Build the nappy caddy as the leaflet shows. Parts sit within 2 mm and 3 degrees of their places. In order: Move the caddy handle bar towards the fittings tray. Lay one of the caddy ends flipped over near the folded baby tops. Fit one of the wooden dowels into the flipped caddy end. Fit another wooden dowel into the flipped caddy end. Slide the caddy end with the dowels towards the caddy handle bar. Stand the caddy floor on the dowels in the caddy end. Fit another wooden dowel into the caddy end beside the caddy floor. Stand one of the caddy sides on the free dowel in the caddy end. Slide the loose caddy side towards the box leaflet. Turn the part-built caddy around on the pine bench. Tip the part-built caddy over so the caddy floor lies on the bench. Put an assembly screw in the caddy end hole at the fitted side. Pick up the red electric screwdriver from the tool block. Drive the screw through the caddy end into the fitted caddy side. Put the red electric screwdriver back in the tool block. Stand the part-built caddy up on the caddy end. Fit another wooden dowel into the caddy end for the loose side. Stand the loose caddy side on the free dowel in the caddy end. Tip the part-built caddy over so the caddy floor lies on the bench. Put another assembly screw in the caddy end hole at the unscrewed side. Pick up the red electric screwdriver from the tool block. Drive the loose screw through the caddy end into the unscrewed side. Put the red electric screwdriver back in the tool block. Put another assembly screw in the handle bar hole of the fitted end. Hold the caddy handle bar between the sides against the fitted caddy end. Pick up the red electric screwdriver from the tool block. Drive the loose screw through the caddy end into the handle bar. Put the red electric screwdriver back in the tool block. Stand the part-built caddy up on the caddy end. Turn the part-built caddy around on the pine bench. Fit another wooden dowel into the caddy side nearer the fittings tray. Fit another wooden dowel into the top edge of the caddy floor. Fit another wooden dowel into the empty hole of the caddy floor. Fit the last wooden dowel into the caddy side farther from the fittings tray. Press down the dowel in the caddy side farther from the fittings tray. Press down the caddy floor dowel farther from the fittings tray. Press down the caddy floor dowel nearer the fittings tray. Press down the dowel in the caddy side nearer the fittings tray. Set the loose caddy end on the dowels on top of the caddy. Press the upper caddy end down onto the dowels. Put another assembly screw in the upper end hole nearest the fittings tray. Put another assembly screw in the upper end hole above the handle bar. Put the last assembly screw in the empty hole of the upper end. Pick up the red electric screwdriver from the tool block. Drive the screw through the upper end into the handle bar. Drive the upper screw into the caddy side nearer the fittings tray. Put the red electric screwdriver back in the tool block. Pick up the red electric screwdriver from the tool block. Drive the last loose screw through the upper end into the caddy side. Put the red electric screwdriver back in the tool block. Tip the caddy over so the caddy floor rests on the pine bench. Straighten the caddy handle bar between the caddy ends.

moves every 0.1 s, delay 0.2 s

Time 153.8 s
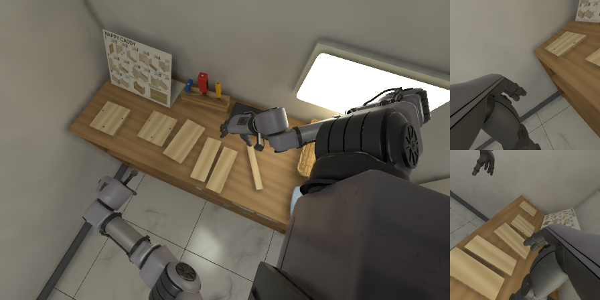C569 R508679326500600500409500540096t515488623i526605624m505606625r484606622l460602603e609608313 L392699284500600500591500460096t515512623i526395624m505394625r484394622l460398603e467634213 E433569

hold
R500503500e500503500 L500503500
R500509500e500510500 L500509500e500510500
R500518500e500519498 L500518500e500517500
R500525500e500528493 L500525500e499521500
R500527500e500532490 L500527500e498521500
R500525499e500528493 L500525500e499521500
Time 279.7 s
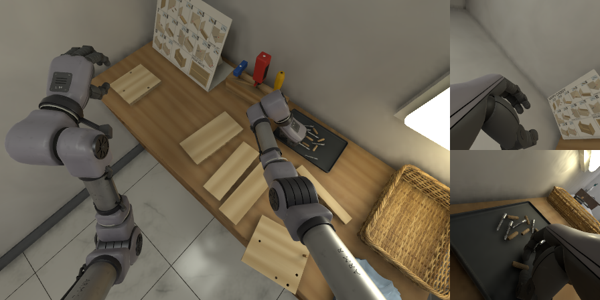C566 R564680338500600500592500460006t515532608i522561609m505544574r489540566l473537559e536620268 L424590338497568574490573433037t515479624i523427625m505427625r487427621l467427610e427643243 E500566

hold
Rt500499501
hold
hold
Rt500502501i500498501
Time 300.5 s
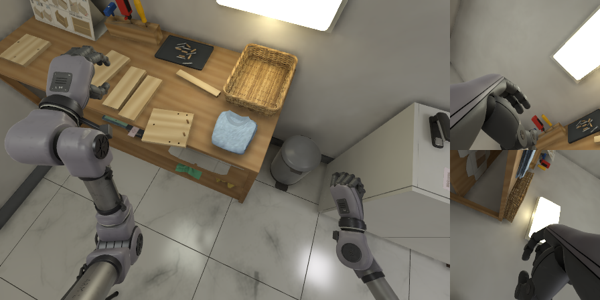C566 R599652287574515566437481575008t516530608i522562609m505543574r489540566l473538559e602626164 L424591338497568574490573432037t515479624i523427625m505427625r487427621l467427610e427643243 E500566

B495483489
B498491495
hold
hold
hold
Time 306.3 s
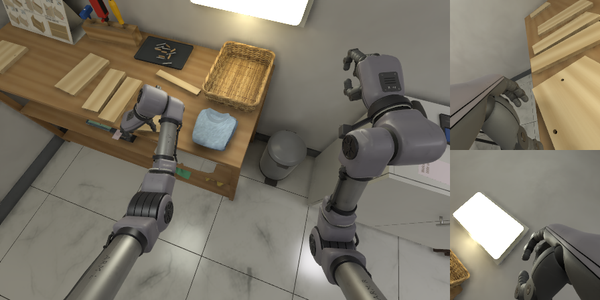C566 R571590336505567574492427567008t516530608i522562609m505543574r489540566l473538559e565643241 L416665344501600496600498491070t515496625i524411625m505411625r485411622l464413610e447628264 E500566

L480494497485523492500
L482495496485524492500
L483496496486525491500
L483497495487526491500
L483498493488526491500
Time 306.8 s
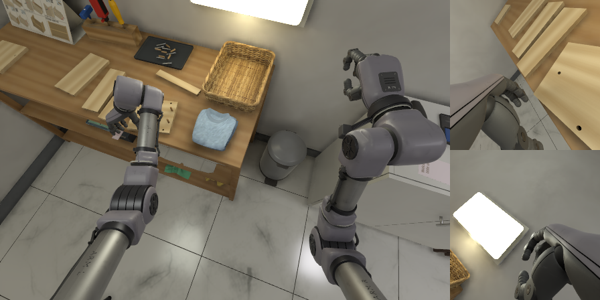C566 R571590336505567574492427567008t516530608i522562609m505543574r489540566l473538559e565643240 L407662343507595469588479457070t515496625i524411625m505411625r485411622l464413610e437624268 E500566

L484499492489526490500
L485500492489527489500
L486501492491527490500
L487503491492528490500
L488504490493528489500
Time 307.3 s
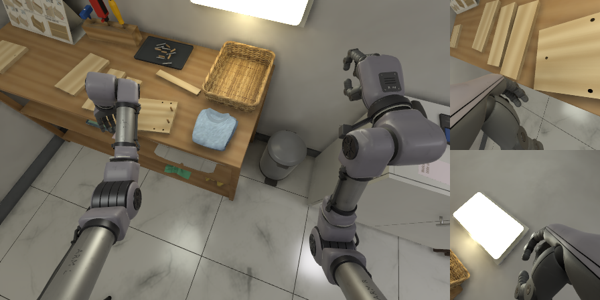C566 R571590336505567574492427567008t516530608i522562609m505543574r489540566l473538559e565643240 L399661338502585447555455430070t515496625i524411625m505411625r485411622l464413610e428622269 E500566

L489505490494528488500
L489505491496528489500
L490506491497528489500
L491507491498528488500
L492508491499527488500
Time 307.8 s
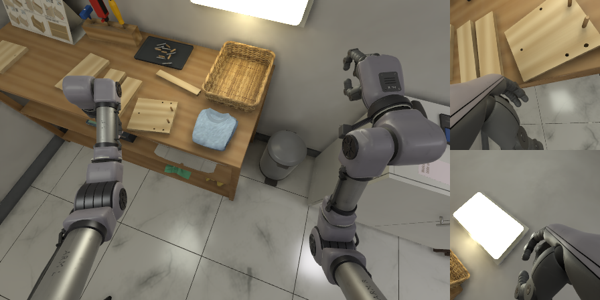C566 R571590336505567574492427567008t516530608i522562609m505543574r489540566l473538559e565643240 L392664333489580440506441420070t515496625i524411625m505411625r485411622l464413610e419622267 E500566

L493509491500527488500
L493510490501528488500
L494510490502528488500
L496510490504527487500
L497511491505527487500
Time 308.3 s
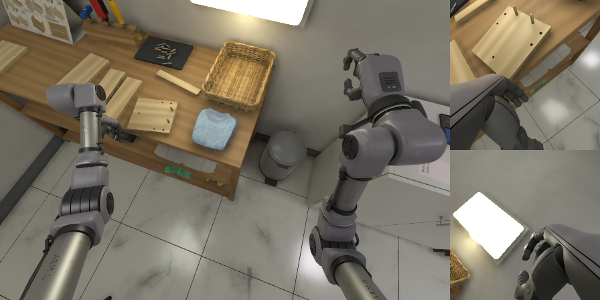C566 R571590336505567574492427567008t516530608i522562609m505543574r489540566l473538559e565643240 L388668329478582448455444430070t515496625i524411625m505411625r485411622l464413610e412622264 E500566

L499512491506526487500
L500512491507527487500
L501511491508526487500
L502511490509526486500
L504511490510525486500
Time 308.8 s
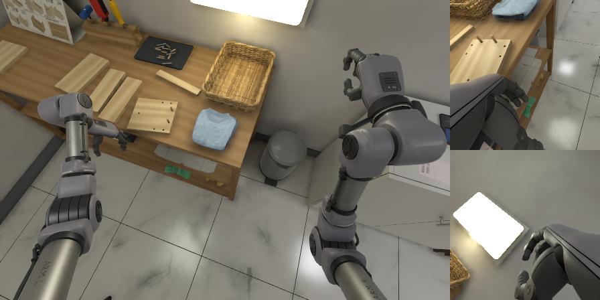C566 R571590336505567574492427567008t516530608i522562609m505543574r489540566l473538559e565643240 L387674325477592467417464457070t515496625i524411625m505411625r485411622l464413610e405624259 E500566

L505511490511524486500
L506511490511522486500
L506509491510519488500
L505506493509514490500
L504504495507510493500
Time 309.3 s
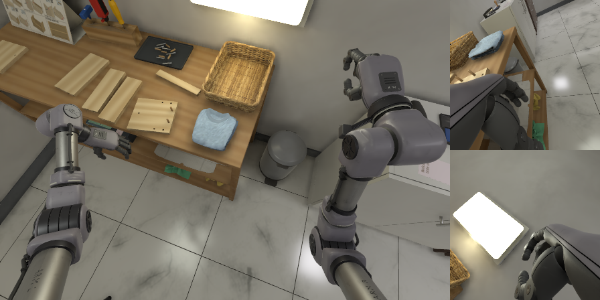C566 R571590336505567574492427567008t516530608i522562609m505543574r489540566l473538559e565643240 L390680321492599492401492493070t515496625i524411625m505411625r485411622l464413610e400626253 E500566

hold
L501501499501502499500
hold
hold
hold
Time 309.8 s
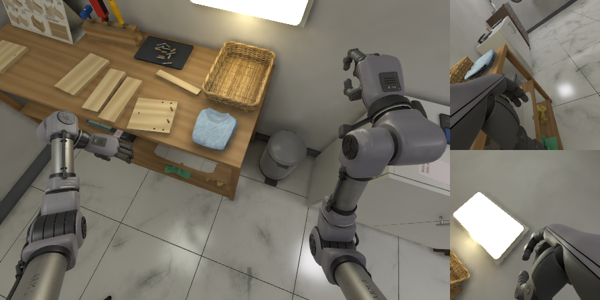C566 R571590336505567574492427567008t516530608i522562609m505543574r489540566l473538559e565643240 L392681320500600500400500505070t515496625i524411625m505411625r485411622l464413610e398626251 E500566

hold
R500498500 L500498500
R500491500e499491500 L500491500e500491500
R500482500e499482500 L500482500e500482500
R500475500e499476501 L500475501e499476500
R500473500e499476504 L500473501e499477499
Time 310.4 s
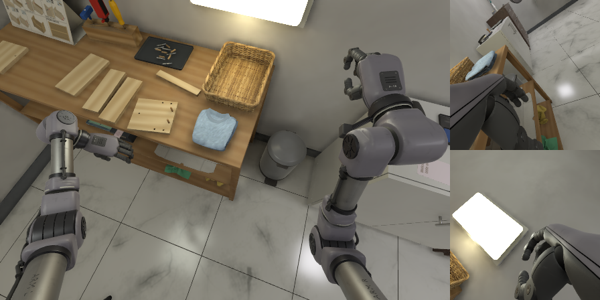C566 R571590336505567574492426567008t516530608i522562609m505543574r489540566l473538559e565643241 L392681319500600500400500505070t515496625i524411625m505411625r485411622l464413610e398626251 E500566

R500474500e499476504 L500474500e498478499
R500478500e500478501 L500477500e499479499
R500483500e500481497 L500483499e501480500
R500489500e499485494 L500489499e502482501
R500496500
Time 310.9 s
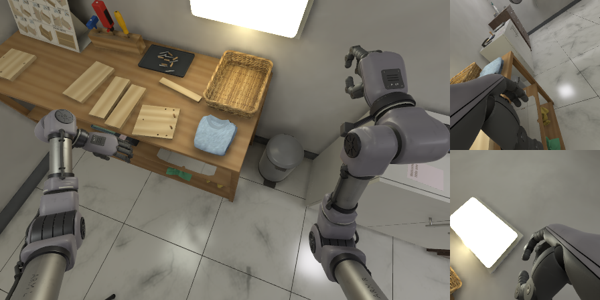C566 R571589336505567574492427567008t516530608i522562609m505543574r489540566l473538559e565642242 L392680320500600500400500505070t515496625i524411625m505411625r485411622l464413610e398626251 E500566

hold
hold
hold
hold
B501502499
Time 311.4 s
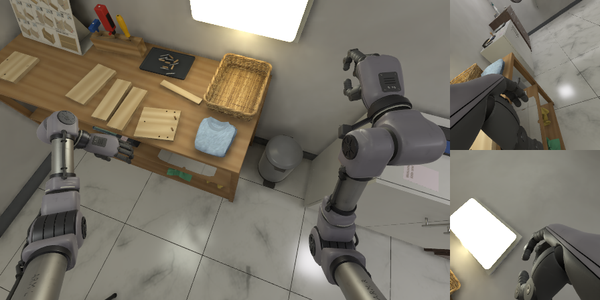C566 R571590336505567574492427567008t516530608i522562609m505543574r489540566l473538559e565643241 L392681319500600500400500505070t515496625i524411625m505411625r485411622l464413610e398627251 E500566

B505506498
B510512495
B515518492
B520525489
B524530487
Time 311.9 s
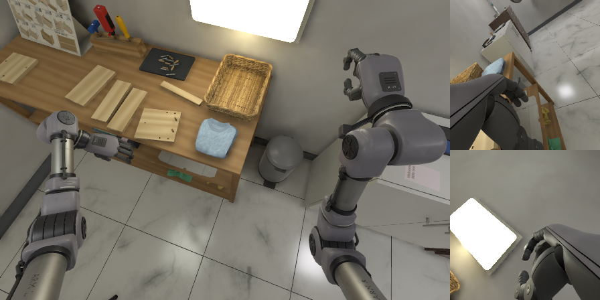C566 R571590336505567574492427567008t516530608i522562609m505543574r489540566l473538559e565643241 L392682319500600500400500505070t515496625i524411625m505411625r485411622l464413610e398627251 E500566

B529535484
B533539482
B537544480
B540548479
B543551478
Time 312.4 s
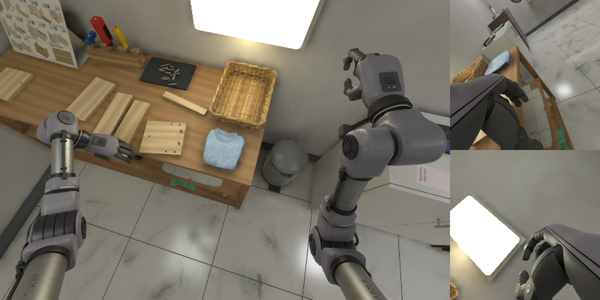C566 R571590336505567574492427567008t516530608i522562609m505543574r489540566l473538559e565643241 L392682319500600500400500505070t515496625i524411625m505411625r485411622l464413610e398627251 E500566

B545553476
B546555475
B548557474
B550559474
B550559474
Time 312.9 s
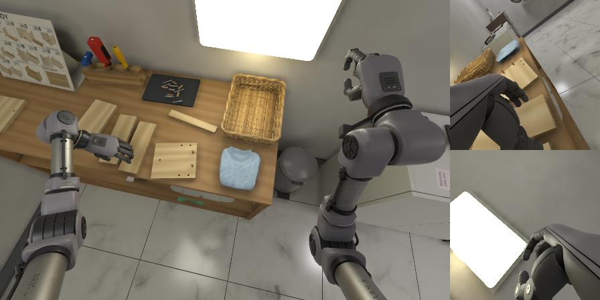C566 R571590336505567574492427567008t516530608i522562609m505543574r489540566l473538559e565643241 L392682319500600500400500505070t515496625i524411625m505411625r485411622l464413610e398626251 E500566

B549558474
B547556475
B546554475
B545553476
R500500501 B542550477
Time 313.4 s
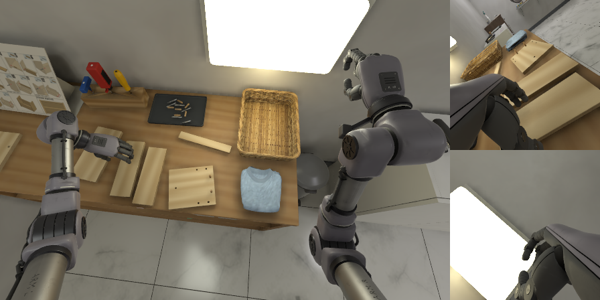C566 R571590336505567574492427567008t516530608i522562609m505543574r489540566l473538559e565643241 L392682319500600500400500505070t515496625i524411625m505411625r485411622l464413610e398626251 E500566

B538546480
B535542481
B532538483
B528533485
B523528488
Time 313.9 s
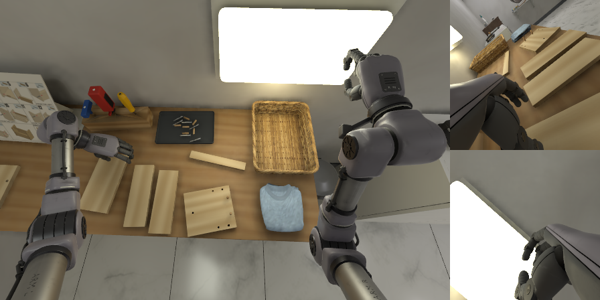C566 R571590336505567574492427567008t516530608i522562609m505543574r489540566l473538559e565643240 L392681319500600500400500505070t515496625i524411625m505411625r485411622l464413610e398626251 E500566

B518522490
B513516493
B507509496
hold
hold
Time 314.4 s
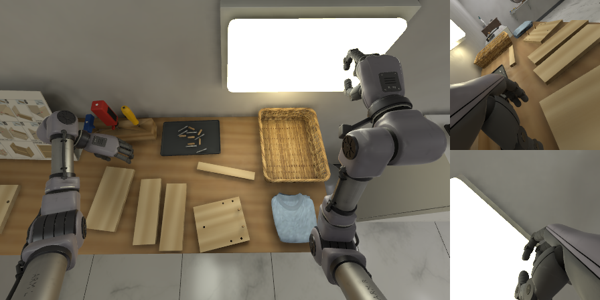C566 R571590336505567574492426567008t516530608i522562609m505543574r489540566l473538559e565643240 L392681320500600500400500505070t515496625i524411625m505411625r485411622l464413610e398627251 E500566

hold
hold
hold
hold
hold
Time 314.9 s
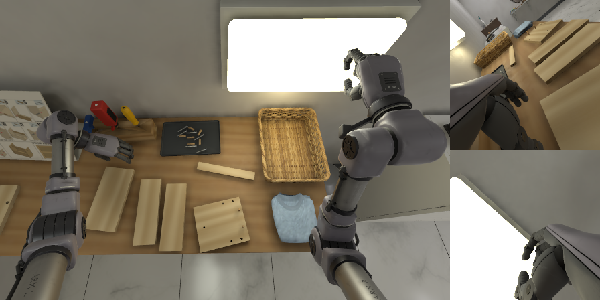C566 R571590336505567574492427567008t516530608i522562609m505543574r489540566l473538559e565643240 L392681319500600500400500505070t515496625i524411625m505411625r485411622l464413610e398626251 E500566

L498500499
L496500498
L497500498500499500500
hold
hold
hold
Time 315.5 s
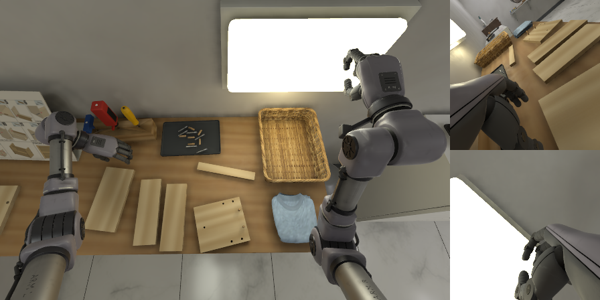C566 R571590336505567574492427567008t516530608i522562609m505543574r489540566l473538559e565643240 L391681319500600500400500504070t515496625i524411625m505411625r485411622l464413610e397627250 E500566

hold
hold
hold
L500500499
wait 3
L497512502
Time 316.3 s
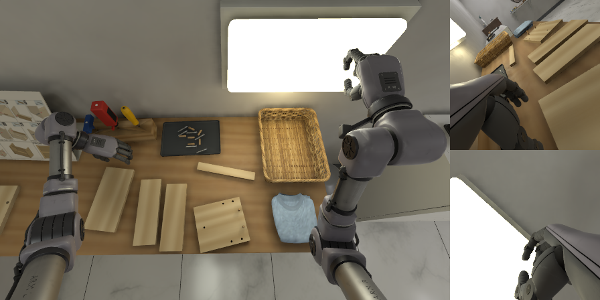C566 R571590336505567574492427567008t516530608i522562609m505543574r489540566l473538559e565643240 L391681319500600500400500504070t515496625i524411625m505411625r485411622l464413610e397627250 E500566

L494524501
L495528495
L496524485
L496515473
L495506464
